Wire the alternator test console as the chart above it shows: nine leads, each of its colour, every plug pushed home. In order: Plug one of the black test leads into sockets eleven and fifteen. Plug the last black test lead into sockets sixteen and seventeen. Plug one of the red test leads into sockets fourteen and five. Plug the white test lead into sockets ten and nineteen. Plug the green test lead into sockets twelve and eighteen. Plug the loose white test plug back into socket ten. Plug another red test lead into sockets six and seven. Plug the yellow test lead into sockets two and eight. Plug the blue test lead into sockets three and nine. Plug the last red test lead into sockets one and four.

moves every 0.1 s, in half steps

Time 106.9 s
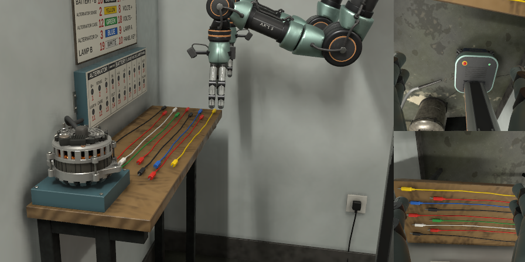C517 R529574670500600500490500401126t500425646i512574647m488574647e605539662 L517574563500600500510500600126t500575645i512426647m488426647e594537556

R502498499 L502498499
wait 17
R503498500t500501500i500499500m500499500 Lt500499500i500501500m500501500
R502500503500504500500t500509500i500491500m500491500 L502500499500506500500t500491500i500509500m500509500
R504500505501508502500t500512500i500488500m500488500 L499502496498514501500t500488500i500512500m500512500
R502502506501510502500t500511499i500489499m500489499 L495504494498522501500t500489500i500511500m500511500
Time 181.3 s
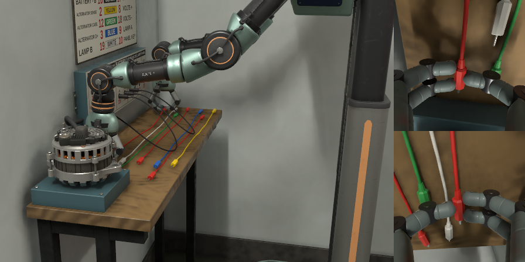C517 R472621701501599515402498521007t500488629i512511630m488511630e546541675 L438620558492600501598508483007t500513628i512489630m488489630e519541549

R502480493498492504500 L509452509505516504500
R502472493496488508500 L513428515506524508500
R503464490494484509500 L517412520509530509500
R503460488493480510500 L517402520510534510500
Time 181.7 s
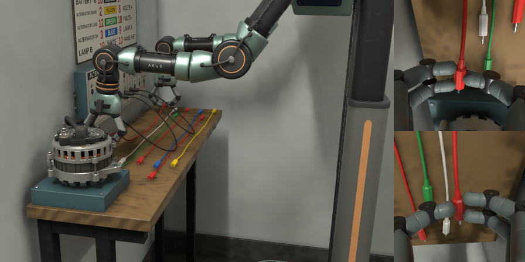C517 R472615699494599512401493511007t500488629i512511630m488511630e552546674 L440604562487599508593515466007t500513628i512489630m488489630e526546546

R501456487493478510500 L517400520510534510500
R499456488494478512500 L515400521510534510500
R499454488492478513500 L515400524510534510500
R501454487491478511500 L515406524509534509500
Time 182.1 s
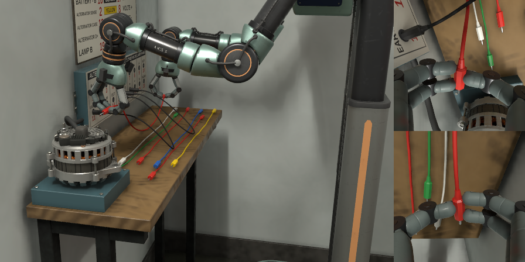C517 R471607696485599506401486497007t500488629i512511630m488511630e558549675 L443586566483597517582524448007t500513628i512489630m488489630e529548542

R501452487491476511500 L514412527510536510500
R502456489492478513500 L515428531510534510500
R501454487492478513500 L514442537510534510500
R501454487491478511500 L513456542510536510500
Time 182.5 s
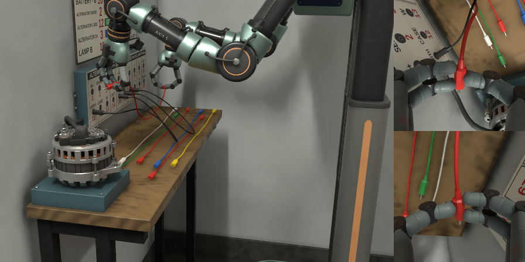C517 R471596693475597496405475480007t500488629i512511630m488511630e562551677 L446570574482594529562534429007t500513628i512489630m488489630e528547542

R499454488491476511500 L514470547510536510500
R499454488492476513500 L515486551510534510500
R501452487492476513500 L516498555510534510500
R501454487493478510500 L514512559510534510500
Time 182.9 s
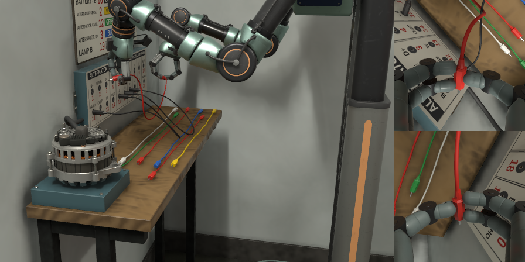C517 R470588691469594487412466468007t500488629i512511630m488511630e564551681 L448567584483591539542542420007t500513628i512489630m488489630e529548546

R501456487493478510500 L513524562511534509500
R499454488491478511500 L513538569511534509500
R499454488492478513500 L513546569511534512500
R499454488492478513500 L513550572511534512500
